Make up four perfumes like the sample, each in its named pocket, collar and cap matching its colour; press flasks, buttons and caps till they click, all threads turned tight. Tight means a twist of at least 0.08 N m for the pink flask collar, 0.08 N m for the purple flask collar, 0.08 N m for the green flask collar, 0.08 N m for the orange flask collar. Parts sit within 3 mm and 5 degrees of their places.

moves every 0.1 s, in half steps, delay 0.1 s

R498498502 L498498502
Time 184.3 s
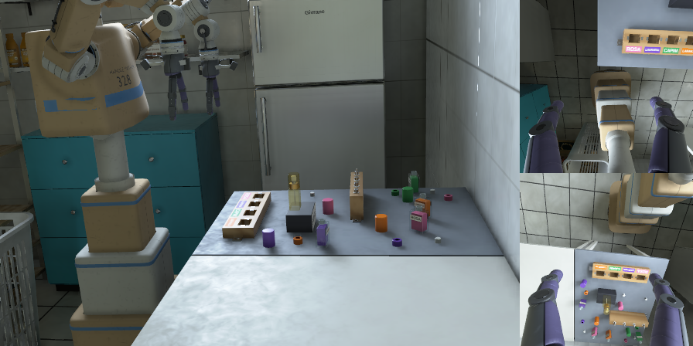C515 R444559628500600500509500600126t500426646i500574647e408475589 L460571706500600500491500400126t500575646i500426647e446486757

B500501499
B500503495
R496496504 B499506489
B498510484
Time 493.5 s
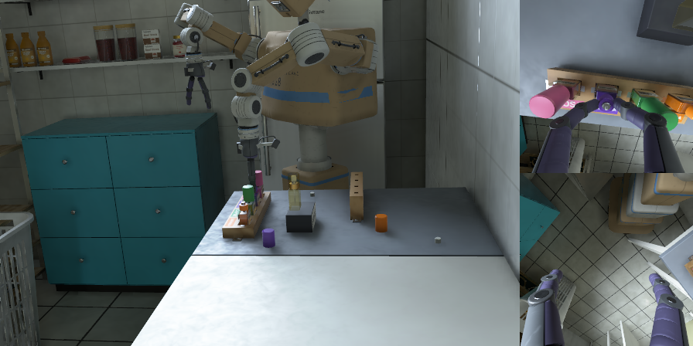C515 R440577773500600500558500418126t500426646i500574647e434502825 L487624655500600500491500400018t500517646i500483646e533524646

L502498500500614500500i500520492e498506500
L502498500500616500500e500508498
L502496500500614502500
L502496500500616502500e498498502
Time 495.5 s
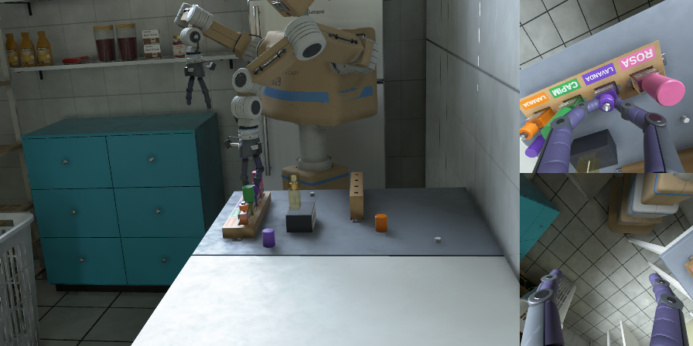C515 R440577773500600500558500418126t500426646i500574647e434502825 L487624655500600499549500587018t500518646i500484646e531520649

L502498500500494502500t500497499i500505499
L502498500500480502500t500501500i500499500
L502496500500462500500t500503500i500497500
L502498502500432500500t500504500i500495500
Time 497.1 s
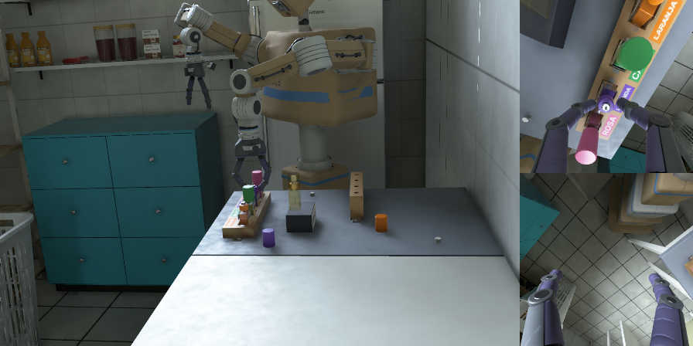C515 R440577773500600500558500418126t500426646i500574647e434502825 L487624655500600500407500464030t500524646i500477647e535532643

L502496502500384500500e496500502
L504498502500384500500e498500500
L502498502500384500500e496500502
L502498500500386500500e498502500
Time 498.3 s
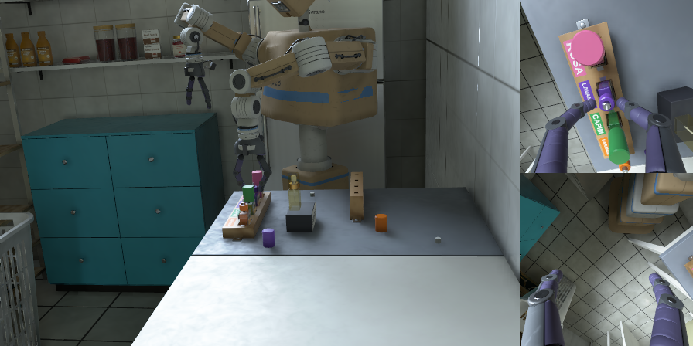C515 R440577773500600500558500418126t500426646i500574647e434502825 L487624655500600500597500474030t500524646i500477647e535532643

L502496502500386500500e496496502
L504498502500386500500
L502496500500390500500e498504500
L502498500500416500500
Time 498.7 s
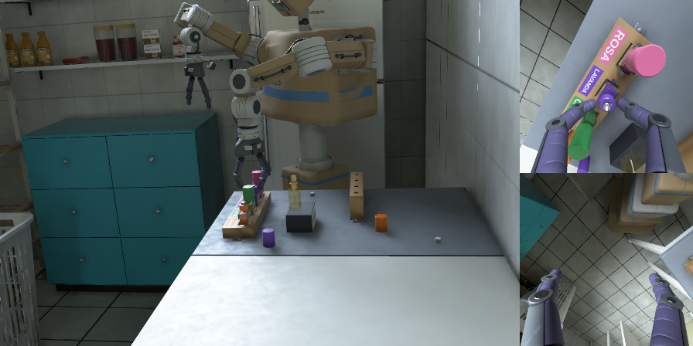C515 R440577773500600500558500418126t500426646i500574647e434502825 L487624655500600500585500553030t500524646i500477647e535532643

L502498500500444500500t500494500i500505500
L504498502500474502500
Lt500494500i500505500
L502498500500502500500t500499500i500505500
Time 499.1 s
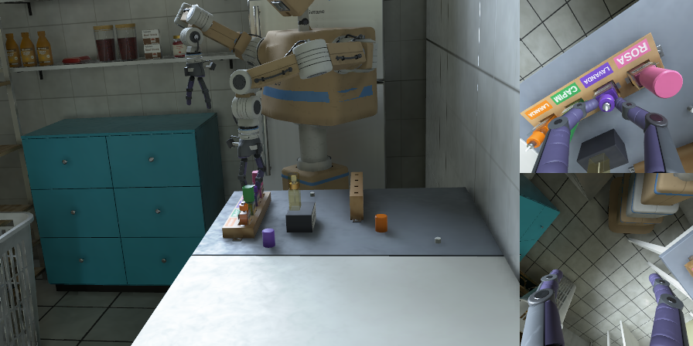C515 R440577773500600500558500418126t500426646i500574647e434502825 L488624655500600500561500579022t500519647i500481647e535534643

L502498500500506500500t500498499i500501499
L502498500500518500500t500493497i500508497
L502498500500536500500t500487495i500514494
L502496500500568500500t500485494i500519492
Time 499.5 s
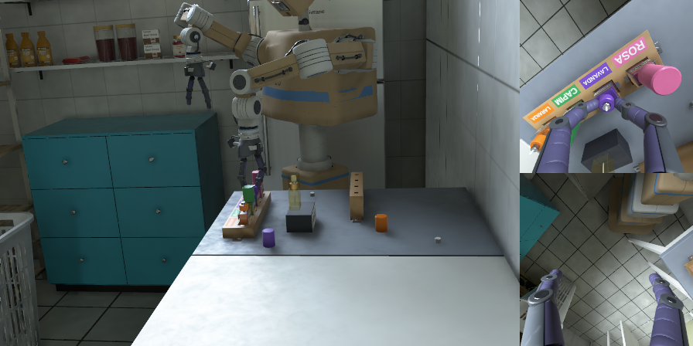C515 R440577773500600500558500418126t500426646i500574647e434502825 L488624655500600500568500573019t500518646i500483646e535534643

L502496500500598500500
L502496500500612500500e492476510
L502496500500614500500
L502496500500616500500
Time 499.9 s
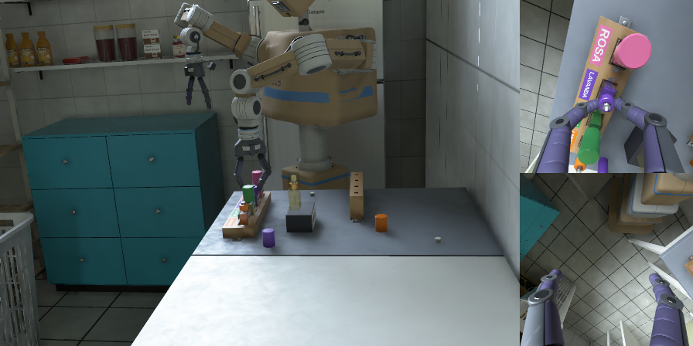C515 R440577773500600500558500418126t500426646i500574647e434502825 L488624655500600500599500513018t500518646i500483646e535531644

L502496500500616500500
L502496500500616500500
L502496500500614500500e490478512
L502496500500616500500e492488508
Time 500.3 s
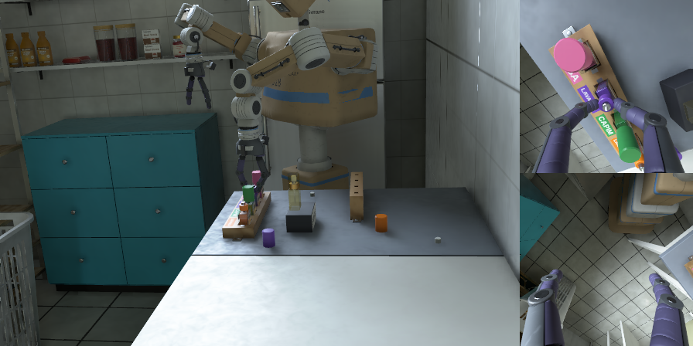C515 R440577773500600500558500418126t500426646i500574647e434503825 L487624655500600500576500435018t500517646i500483646e534527645

L502496500500616500500
L502498500500616500500e498500502
L502496500500616502500
L502496500500616500500e498506500
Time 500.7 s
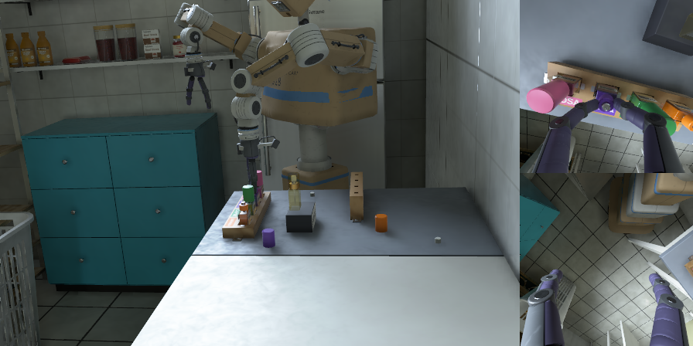C515 R440577773500600500558500418126t500426646i500574647e434502825 L487624655500600500503500400018t500517646i500483646e533525646

L502496500500616500500
L502498500500614500500e496504502
L502496500500614500500e500500500
L504496500500614500500
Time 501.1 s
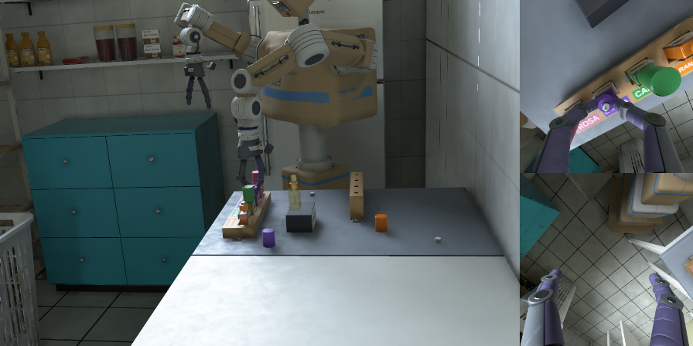C515 R440577773500600500558500418126t500426646i500574647e434502825 L487624655500600500428500430018t500517646i500482646e533525646

L504496500500616500500e498504500
L502496500498616500500
L502498500500614502500e498506500
L504496500500616502500
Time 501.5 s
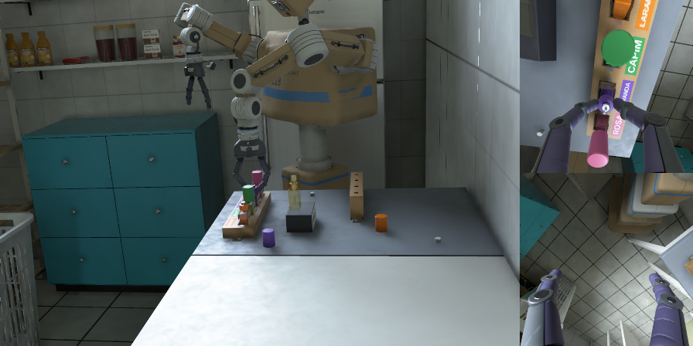C515 R440577773500600500558500418126t500426646i500574647e434502825 L487624655501600500400501508018t500517646i500482646e533525646

L504496500500614500500e500500500
L502496500500614500500
L502498498500614500500e496506502
L502496498500614500500e498508500
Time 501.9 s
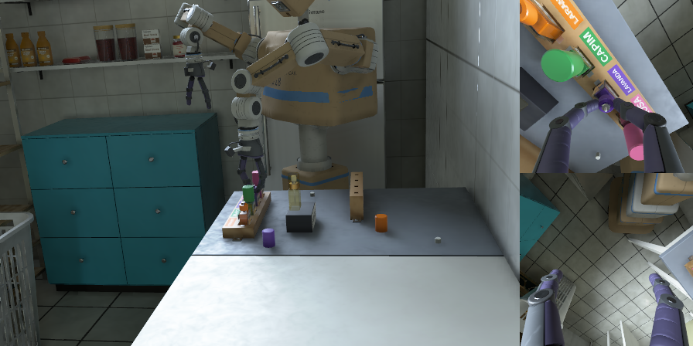C515 R440577773500600500558500418126t500426646i500574647e434502825 L487624655500600500439500579018t500517646i500483646e533524646

L502496498500614500500
L502496500500618500500
L502496500500610500500
L502496500500582502500
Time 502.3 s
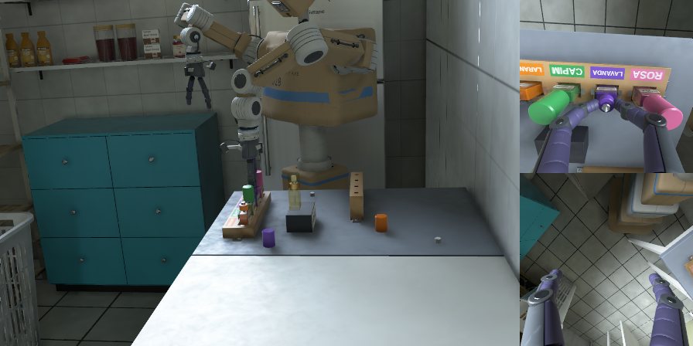C515 R440577773500600500558500418126t500426646i500574647e434502825 L488624655501600500516500599018t500517646i500483646e532524647

L502496500500556502500
L502496500500526500500
hold
hold
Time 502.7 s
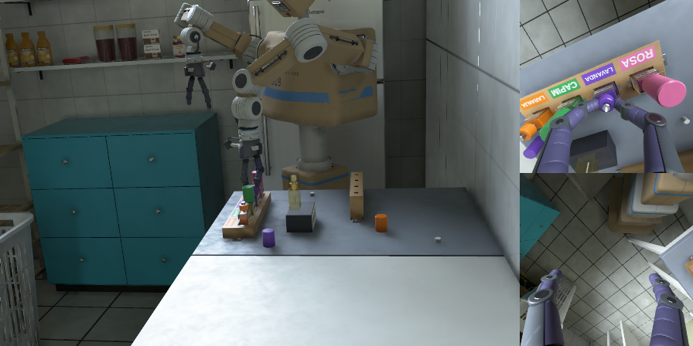C515 R440577773500600500558500418126t500426646i500574647e434502825 L488625655500600500549500587018t500517646i500483646e532521648

Lt500490497i500514495
L502496500500494500500t500496499i500505499
L502496500500484500500t500501500i500499500
L502498500500468500500t500503500i500497500
L502498500500436502500t500504500i500496500
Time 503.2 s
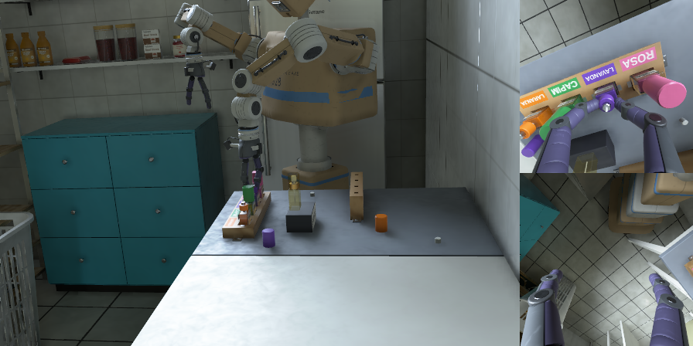C515 R440577773500600500558500418126t500426646i500574647e434502825 L488624655500600500545500589020t500519647i500483646e532522648

L502498500500406502500
L504498500500392500500t500501499i500498500
L504498502500388500500t500501499i500498500
L502498502500390500500
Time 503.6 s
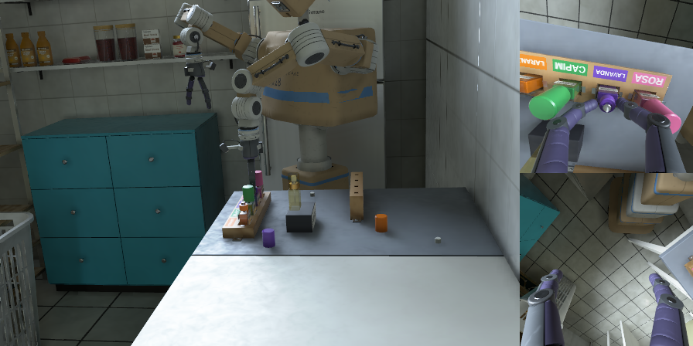C515 R440577773500600500558500418126t500426646i500574647e434502825 L487624655500600500487500599027t500523646i500479646e533525646

L502498502500390500500
L502498502500390500500
L504498500500390500500
L504498500500390500500
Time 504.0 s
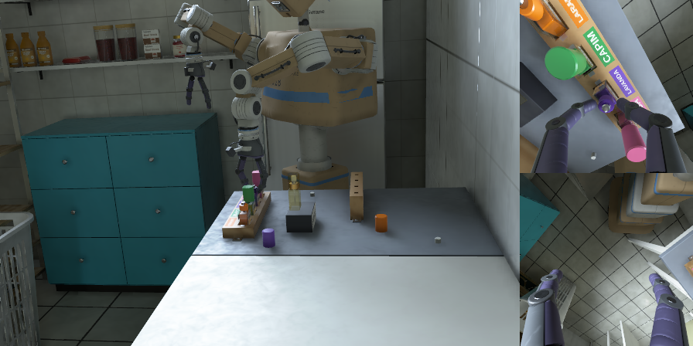C515 R440577773500600500558500418126t500426646i500574647e434502825 L487624655500600500420500560029t500523646i500478646e534530644

L504498500500388500500e500514498
L502496502500388500500e496502502
L502496502500396500500
L502498502500420500500
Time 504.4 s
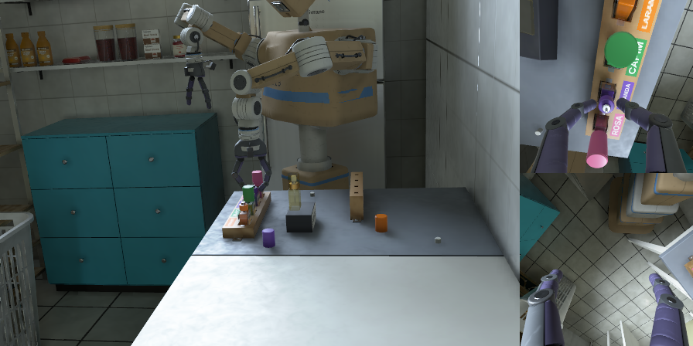C515 R440577772500600500558500418126t500426646i500574647e434502825 L488624655500600500401500484029t500523646i500478646e535532643

L502500500500452500500t500496500i500505500
hold
Lt500496500i500505500
Lt500496500i500500499
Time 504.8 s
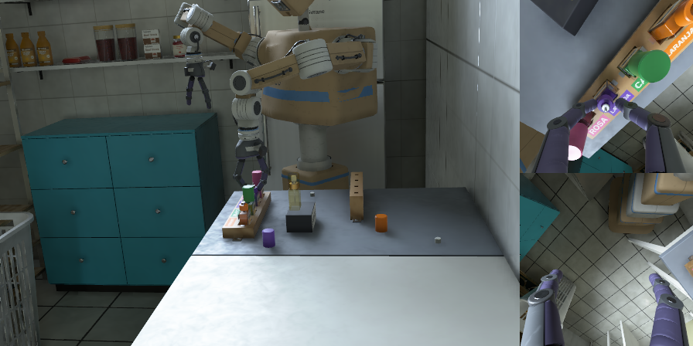C515 R440577773500600500558500418126t500426646i500574647e434502825 L487625655500600500416500446024t500520646i500480647e535534643

L502496502498506500500t500496501i500499500
L502496500500516500500t500499501
L504498500500532500500t500497499i500508498
L504498502500562500500t500492496i500516495e496484504
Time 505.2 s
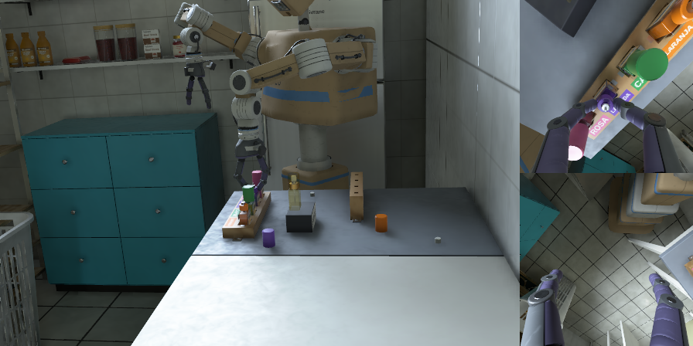C515 R440577772500600500558500418126t500426646i500574647e434502825 L487624655500600500413500451022t500518647i500479647e535533643

L502498502500592500500t500488494i500521492
L502496502500608500500i500519493
L502496502500608500500t500487495i500519493
L502498502500610500500
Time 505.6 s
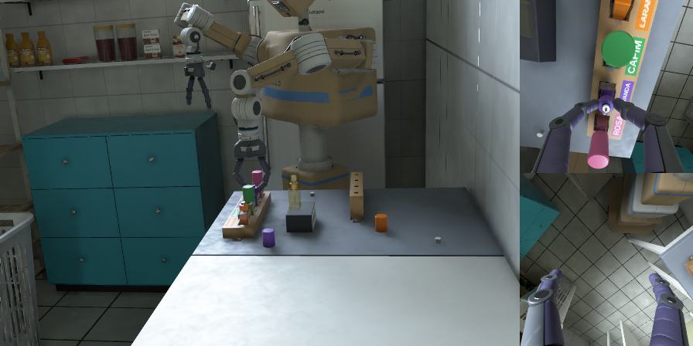C515 R440577773500600500558500418126t500426646i500574647e434502825 L487625655500600500400500507018t500517645i500482646e534530644

L502496502500604500500
L504496500500578500500
L504496500500550500500
L504498502500522500500
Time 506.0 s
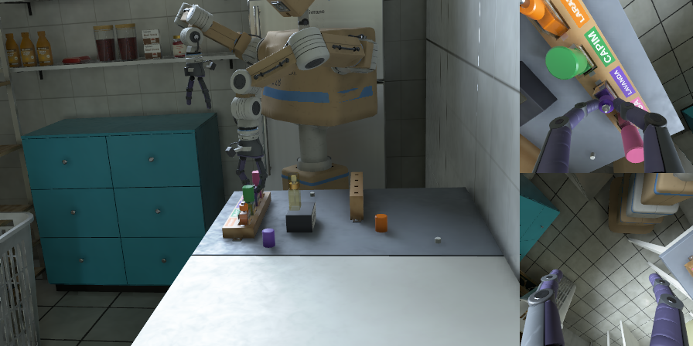C515 R440577772500600500558500418126t500426646i500574647e434502825 L487625655500600500429500570018t500517646i500483646e533527645

hold
hold
L506496502500524500500t500484493i500522490
L506496502500550500500t500475488i500534481
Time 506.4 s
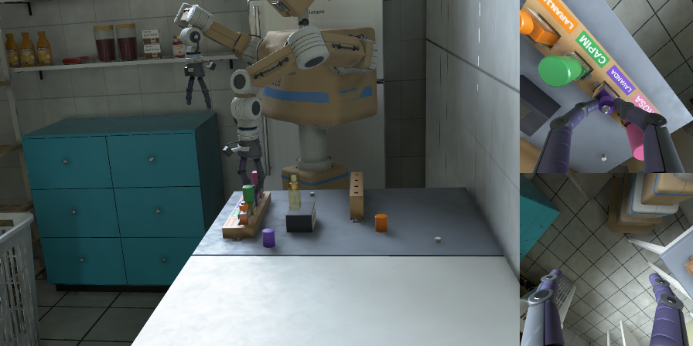C515 R440577773500600500558500418126t500426646i500574647e434502826 L487625655500600499436501577018t500517646i500483646e533526645

L506498502500562500500t500472485i500539477
L506498502502558500500t500471484i500539476e498500502
L508496502502540500500
Lt500472485
